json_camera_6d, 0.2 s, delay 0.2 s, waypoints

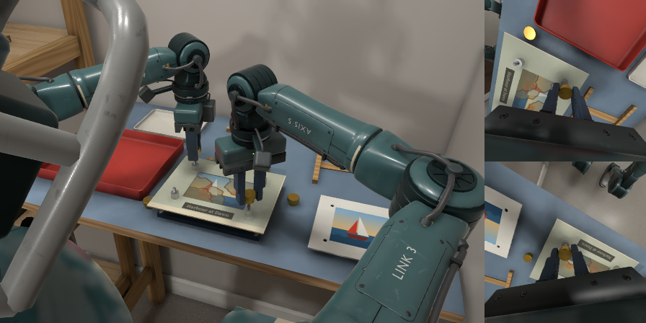R 13 60 730, -1 82 58, -92 22 -33, 24. L -100 -23 846, -1 83 56, 8 -56 83, 24. Base. Camera 546, 2 -82 -57
{"right": {"position": [0.013, 0.060, 0.730], "rotation": [0.394, 0.534, -0.748, -0.919, 0.218, -0.329], "gripper": 0.024}, "left": {"position": [-0.100, -0.023, 0.846], "rotation": [-0.997, -0.057, 0.059, 0.081, -0.557, 0.827], "gripper": 0.024}, "base": [0.000, 0.000, 0.000]}

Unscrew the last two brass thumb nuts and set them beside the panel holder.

{"right": {"position": [0.027, 0.059, 0.726], "rotation": [-0.132, 0.567, -0.813, -0.991, -0.083, 0.103], "gripper": 0.021}, "left": {"position": [-0.111, -0.026, 0.846], "rotation": [-0.640, -0.438, 0.632, 0.769, -0.350, 0.536], "gripper": 0.021}, "base": [0.000, 0.000, 0.001]}
